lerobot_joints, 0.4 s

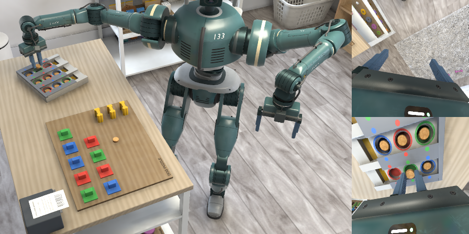R joints 112 115 -104 61 -101 91 -111, 112 -768 912, -1 0 -100, 86 -52 -1, 23. L joints -33 129 36 100 121 -81 30, 441 327 1086, 0 0 -100, 0 100 0, 110. Torso joints 392. Base. Camera 1539 248 2092, -72 -18 -67, -26 97 2
{"right_j1.pos": 111.8, "right_j2.pos": 114.7, "right_j3.pos": -104.4, "right_j4.pos": 61.2, "right_j5.pos": -101.1, "right_j6.pos": 90.9, "right_j7.pos": -111.3, "right_grip.pos": 21, "left_j1.pos": -33.3, "left_j2.pos": 128.9, "left_j3.pos": 36.2, "left_j4.pos": 100.0, "left_j5.pos": 120.8, "left_j6.pos": -81.4, "left_j7.pos": 30.4, "left_grip.pos": 100, "t1.pos": 392.3, "forward.pos": 0.0, "left.pos": 0.0, "turn_left.pos": 0.0}

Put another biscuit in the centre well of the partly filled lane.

{"right_j1.pos": 112.3, "right_j2.pos": 114.7, "right_j3.pos": -106.6, "right_j4.pos": 60.4, "right_j5.pos": -100.2, "right_j6.pos": 89.1, "right_j7.pos": -111.8, "right_grip.pos": 18, "left_j1.pos": -33.3, "left_j2.pos": 128.9, "left_j3.pos": 36.2, "left_j4.pos": 100.0, "left_j5.pos": 120.8, "left_j6.pos": -81.4, "left_j7.pos": 30.5, "left_grip.pos": 100, "t1.pos": 392.3, "forward.pos": 0.0, "left.pos": 0.0, "turn_left.pos": 0.0}
